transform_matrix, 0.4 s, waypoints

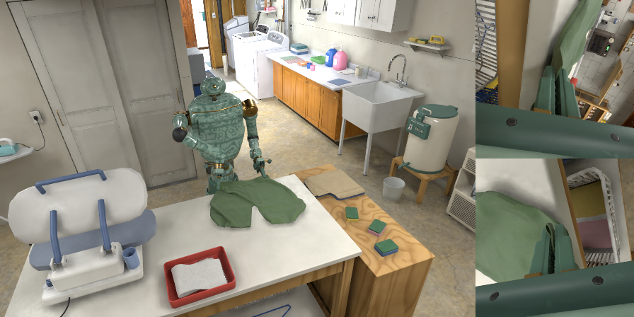R 474 -99 31, 51 -24 -83, -85 0 -52, 4. L 442 218 22, 94 -1 -33, 33 2 94, 3. Base. Camera 2038 -257 1162, -84 16 -51, 23 97 -8
right matrix: -0.125 -0.851 0.509 0.474 -0.971 0.001 -0.237 -0.099 0.201 -0.524 -0.827 0.031; gripper: 0.004
left matrix: 0.000 0.333 0.943 0.442 1.000 0.020 -0.008 0.218 -0.022 0.943 -0.333 0.022; gripper: 0.003
base: 0.000 0.000 0.000

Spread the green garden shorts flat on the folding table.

right matrix: -0.125 -0.852 0.508 0.476 -0.972 0.001 -0.237 -0.099 0.201 -0.523 -0.828 0.031; gripper: 0.000
left matrix: 0.000 0.331 0.944 0.442 1.000 0.021 -0.008 0.218 -0.022 0.943 -0.331 0.022; gripper: 0.000
